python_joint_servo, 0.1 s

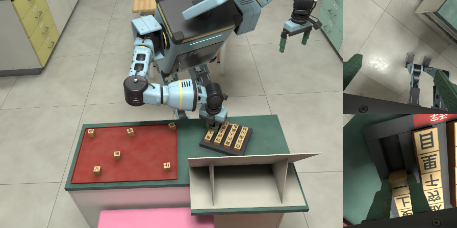R joints 121 34 -96 104 -94 84 -60, 500 -137 43, -1 -1 -100, 76 65 -1, 25. L joints 16 129 34 117 128 -83 42, 413 312 281, 0 0 -100, 0 -100 0, 110. Torso joints 310. Base. Camera 1286 -592 1056, -67 23 -71, 40 91 -8
right.servo_j([2.108, 0.593, -1.671, 1.822, -1.636, 1.469, -1.048])
right.gripper.move(0.025)
left.servo_j([0.285, 2.254, 0.587, 2.042, 2.237, -1.445, 0.734])
left.gripper.move(0.110)
torso.move(0.310)
base.move(0.000, 0.000, 0.000)

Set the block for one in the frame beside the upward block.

right.gripper.move(0.040)
